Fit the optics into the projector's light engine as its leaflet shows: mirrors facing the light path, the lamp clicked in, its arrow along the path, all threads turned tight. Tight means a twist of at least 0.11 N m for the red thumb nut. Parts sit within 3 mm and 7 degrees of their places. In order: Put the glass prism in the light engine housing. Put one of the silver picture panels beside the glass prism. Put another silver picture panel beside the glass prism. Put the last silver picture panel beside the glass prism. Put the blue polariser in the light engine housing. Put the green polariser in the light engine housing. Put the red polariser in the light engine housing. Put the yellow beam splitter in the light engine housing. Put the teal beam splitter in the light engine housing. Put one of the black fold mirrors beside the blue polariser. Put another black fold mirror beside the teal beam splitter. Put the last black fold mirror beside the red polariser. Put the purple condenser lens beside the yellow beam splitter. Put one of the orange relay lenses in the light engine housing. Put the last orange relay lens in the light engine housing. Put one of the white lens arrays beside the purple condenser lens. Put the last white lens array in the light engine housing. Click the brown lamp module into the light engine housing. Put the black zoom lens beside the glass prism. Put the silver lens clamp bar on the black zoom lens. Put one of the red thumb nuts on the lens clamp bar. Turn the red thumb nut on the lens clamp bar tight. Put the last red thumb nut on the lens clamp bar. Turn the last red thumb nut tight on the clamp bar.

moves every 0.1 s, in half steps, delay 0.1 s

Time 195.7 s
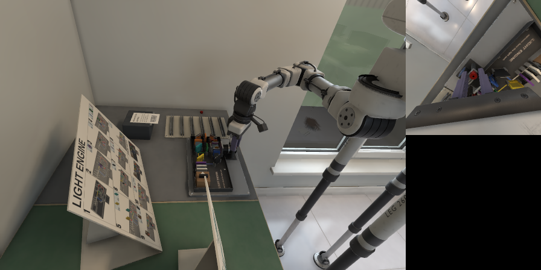C537 R544635409500600499457499410024e611577470

R500500500500408500500
R500500500500434500500
R500500500500464500500
hold
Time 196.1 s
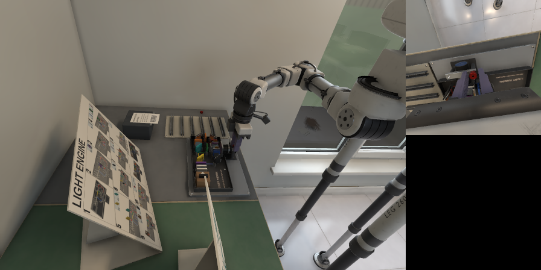C537 R544635409500600499521499402024e611576470

hold
hold
R500500500500500500476
hold
hold
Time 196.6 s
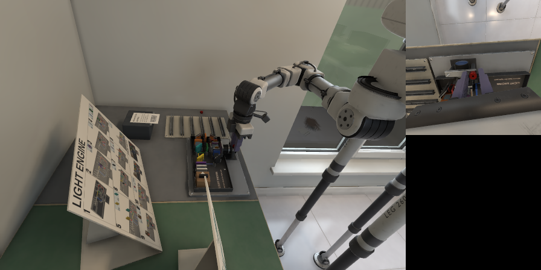C537 R544635409500600499527499404024e611576470

hold
hold
hold
R500500500500516500500
R500500500500542500500e500494500
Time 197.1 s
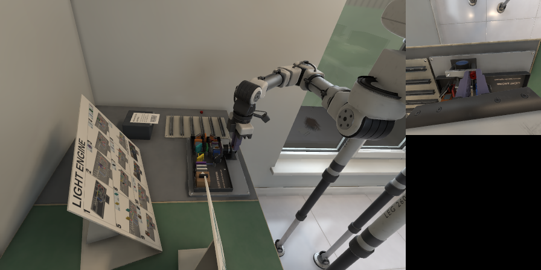C537 R544635409500600499527499404014e611576470

R500500500500574500500
R500500500500598500500
R500500500500612500500e500504500
R500500500500618500500
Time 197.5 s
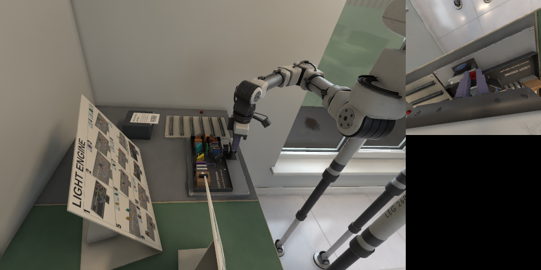C537 R544635409500600499481499402014e611576470

R500500500500618500500e500502500
R500500500500618500500
R500500500500618500500e501498502
R500500500500620500500
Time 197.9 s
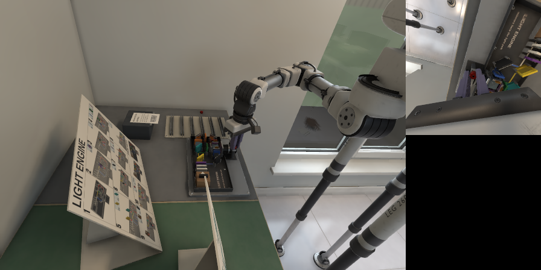C537 R544635409500600499414499448014e611577470

R500500500500620500500
R500500500500618500500e500504500
R500500500500618500500
R502500499500618500500e500500500
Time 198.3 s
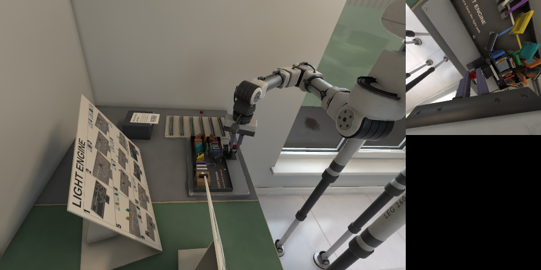C537 R544635409500600500405500530014e611577470

R502500499498618501500
R502500499498618501500e502504499
R502500499500620500500
R502500499499618498500e501504502
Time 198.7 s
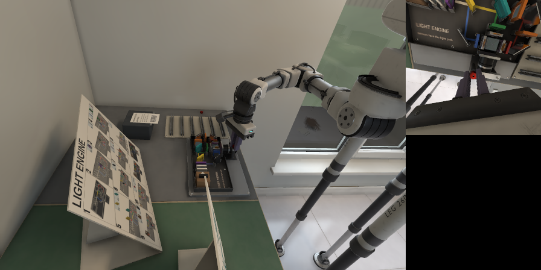C537 R544635409499600500459500591014e611578470

R502500499497618499500
R502500499498618501500e502504499
R502500499500618500500
R502500499499618498500e501500502
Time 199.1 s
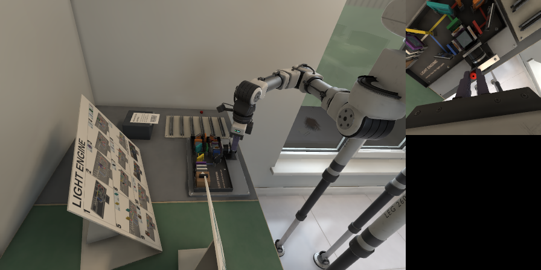C537 R544635409499600500541501591014e611579470

R502500499497620499500
R502500499498620501500
R502500499500618500500e500504500
R502500499500618500500
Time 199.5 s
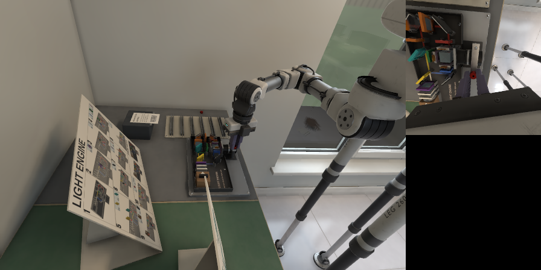C537 R544635409500600500595501530014e611580469

R502500499500604500500
R502500499498580501500
R502500499498550501500
R502500499500522500500
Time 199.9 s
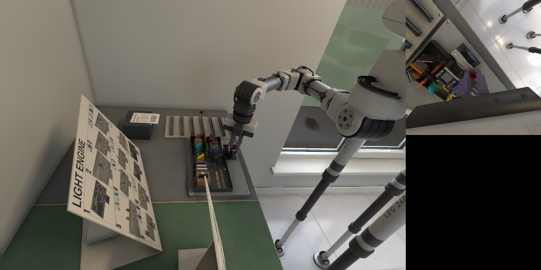C537 R544635409500600500591500459014e611582469

hold
hold
R502500499499500498510
hold
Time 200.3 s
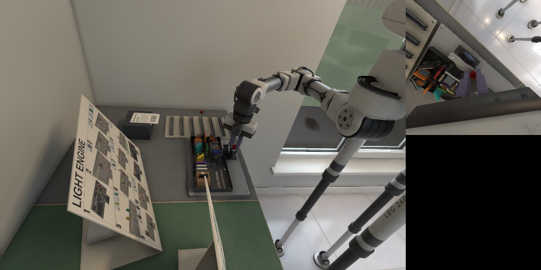C537 R544635409499600500587500450014e611582469

hold
R502500499500498500500
hold
hold
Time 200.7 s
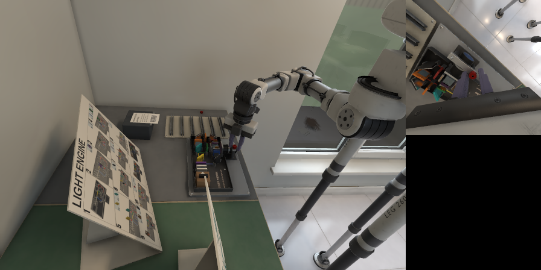C537 R544635409500600499587500450024e611582469

R500500500500494500500e500494500
R500500500500472500500e500492500
R500500500500442500500
R498500501500412500500
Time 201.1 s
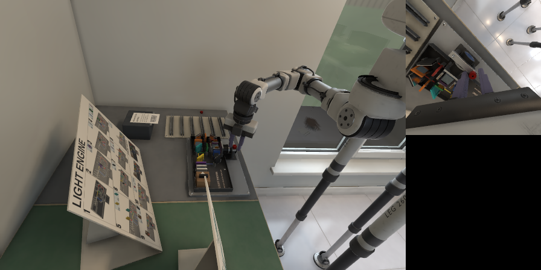C537 R544635409500600499593500462024e611581469

R498500501500392500500e497492499
R500500500500384500500
R500500500500380500500e501490502
R500500500500380500500
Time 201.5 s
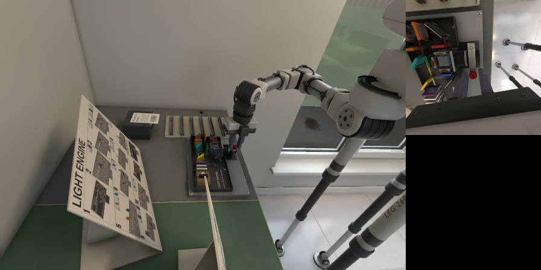C537 R544635409500600499593500536024e611580469

R500500500500380500500
R500500500500380500500e500494500
R500500500500380500500
R500500500500380500500
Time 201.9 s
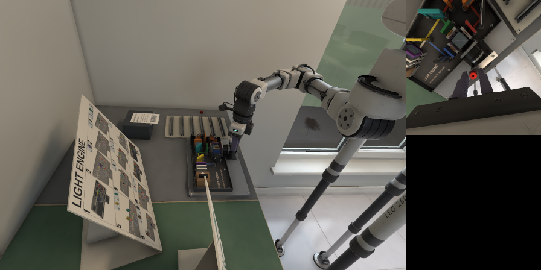C537 R544635409500600499534501594024e611580470

R500500500500380500500e501490502
R500500500501380502500
R500500500501380502500
R500500500500380500500e500494500
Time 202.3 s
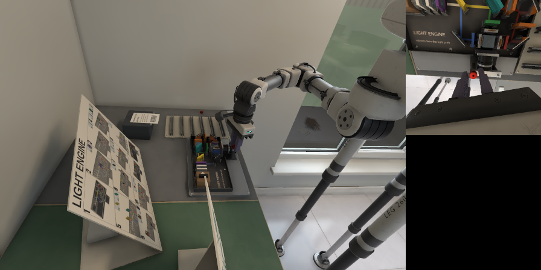C537 R544635409499600499451500587024e611578470

R500500500502380499500
R500500500502380499500
R500500500500380500500e500498500
R500500500500380500500
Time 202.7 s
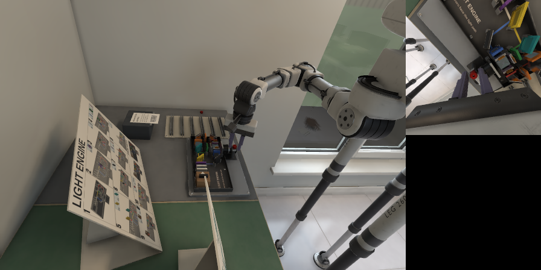C537 R544635409500600500402500520024e611577470

R500500500500382500500
R500500500500380500500e500496500
R500500500500384500500
R500500500501406502500
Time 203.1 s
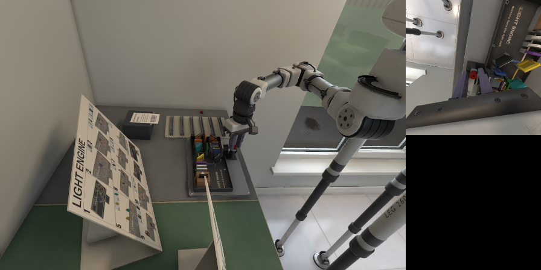C537 R544635409500600499420500440024e611577470

R500500500500434500500e500498500
R500500500500466500500
R500500500500488500500
hold
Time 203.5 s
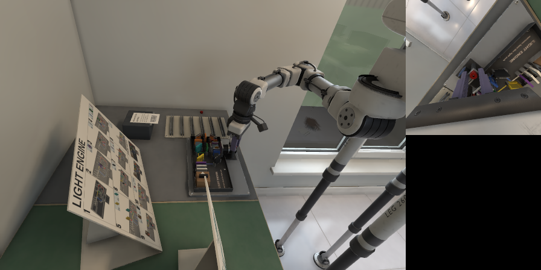C537 R544635409500600500450500413024e611576470

hold
R500500500500500500476
hold
hold
hold
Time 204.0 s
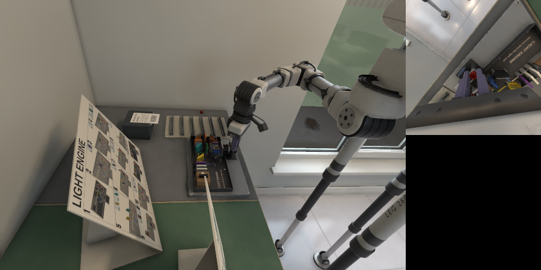C537 R544635409500600499451499413015e611576470

R500500500500504500500
R500500500500528500500
R500500500500556500500e501496502
R500500500500584500500
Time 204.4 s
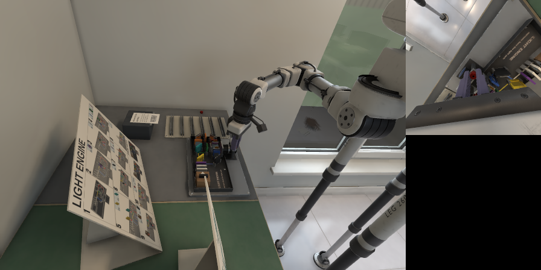C537 R544635409500600499440499420014e611576470

R500500500500602500500
R500500500500610500500
R500500500500612500500e500502500
R500500500498612501500
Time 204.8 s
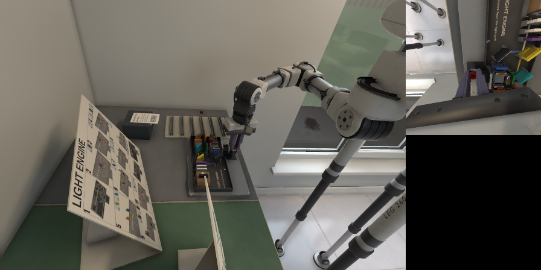C537 R544635409500600500402500479014e611577470

R500500500498614501500e502502499
R500500500500614500500
R503500501500614500500
R503500501500614500500e499502498
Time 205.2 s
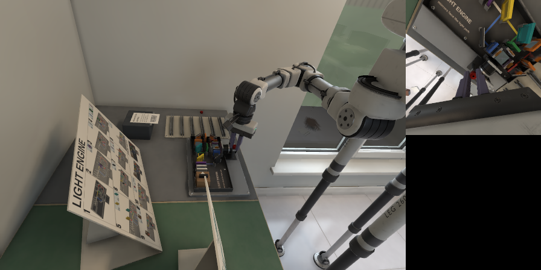C537 R544635409500600500417500556014e611578470

R503500501499612498500
R502500499499612498500e497500499
R502500499499614498500
R502500499500614500500
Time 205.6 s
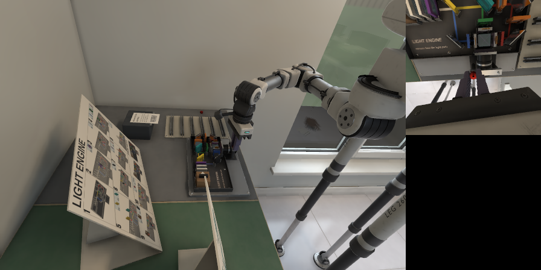C537 R544635409500600500483500599014e611578470

R502500499500614500500e500502500
R502500499498614501500
R502500499498610501500
R502500499500590500500e500504500
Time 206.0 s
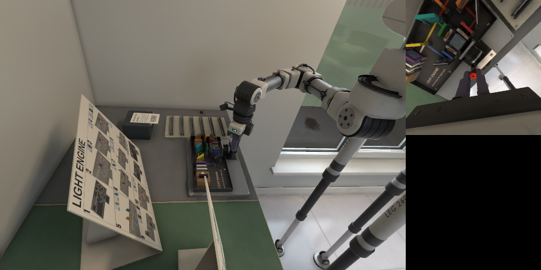C537 R544635409499600500559501581015e611579470

R500500500500564500500
R500500500500534500500
R500500500500514500500
hold
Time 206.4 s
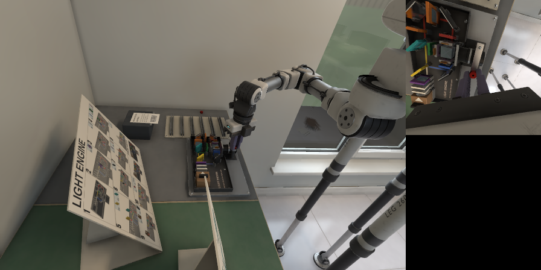C537 R544635409500600500585501552015e611580469

hold
R501500502500500500510
hold
hold
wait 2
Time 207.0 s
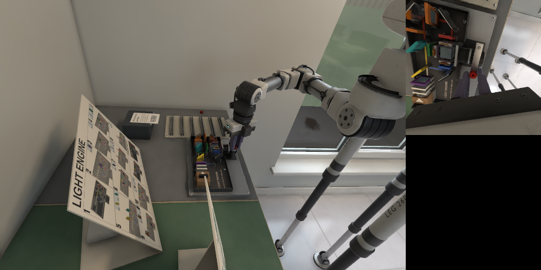C537 R544635409500600500586500551024e611580469

hold
R499496498
R500480500
R496464508
R484470544501506502500e516478502
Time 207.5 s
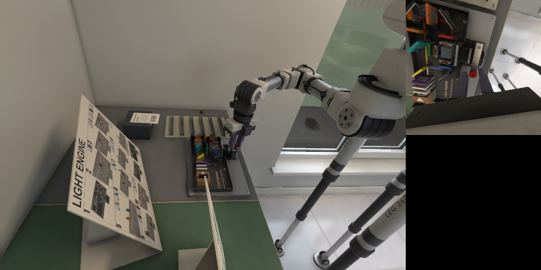C537 R544633409500600500586500551025e611580469

R469486583504512502500e528484503
R460498613507516503500e530490502
R455498624508516504500e524488501
R454502626511518505500
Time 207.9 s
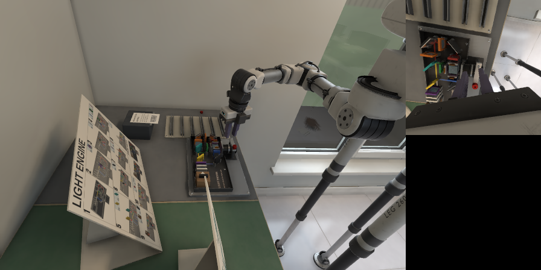C537 R538629423498600502589500545025e616576470

R453500628511518505500
R454502629511518505500e497494499
R454500629511518505500e490488499
R455500628512520504500e480490499
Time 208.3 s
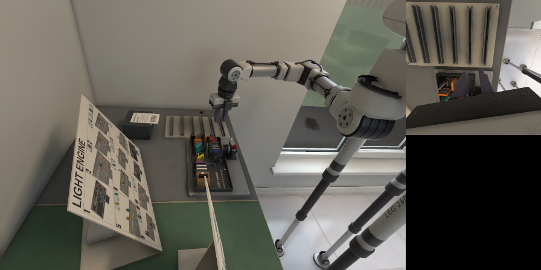C537 R529630449496600509594501534025e617575470

R453500628511520502500e467494498
R453502628511518502500e462498497
R454508626511518502500e461498495
R460526613508516502500e455510494
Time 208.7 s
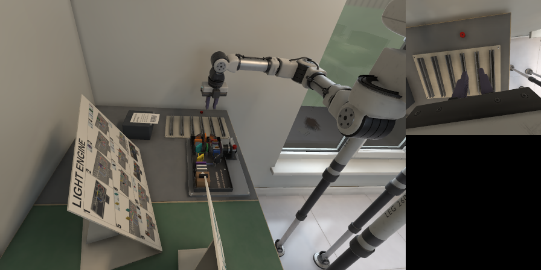C537 R520630476497599516598500521025e612574470

R464542594504514502500e454518492
R477552559
R489546527503504501500
R496530508
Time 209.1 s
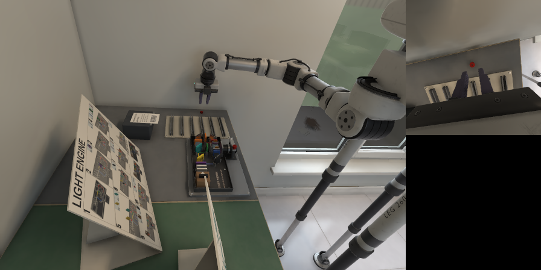C537 R513637495498598519599500511025e603577468

R498514501
hold
hold
hold
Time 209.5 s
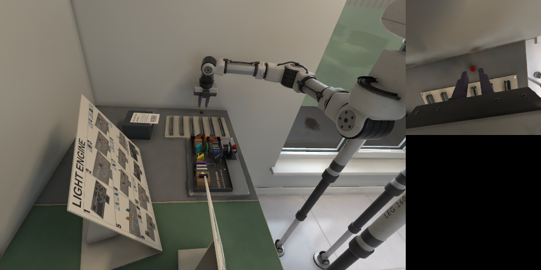C537 R512641496498598520599500511025e602579468

R497516502500500500508
R496532505
R498546504
R498546501
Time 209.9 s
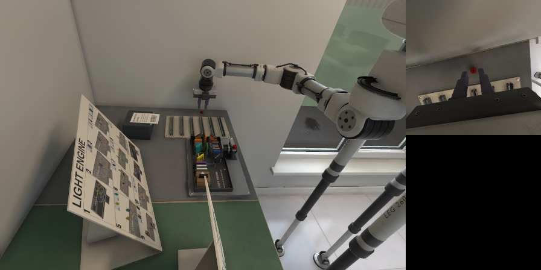C537 R512645497498598520599500511028e602581468

R498540501e498518497
R498530501e501510497
R500518500e502504499
hold
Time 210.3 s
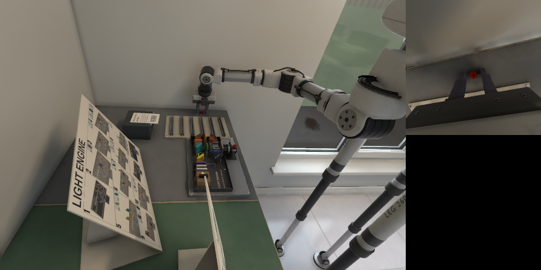C537 R512652497498598520599500511033e601584467

hold
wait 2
R502508499500500500468
hold
hold
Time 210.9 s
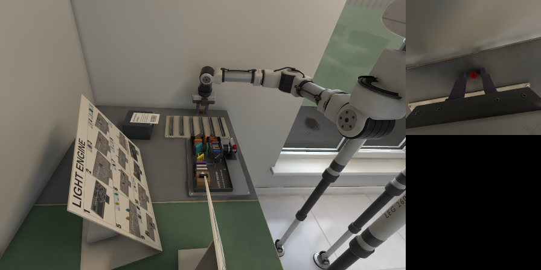C537 R512652497498598521599500511032e601584467

R500508500498500501500
hold
hold
R498498501
R497480499
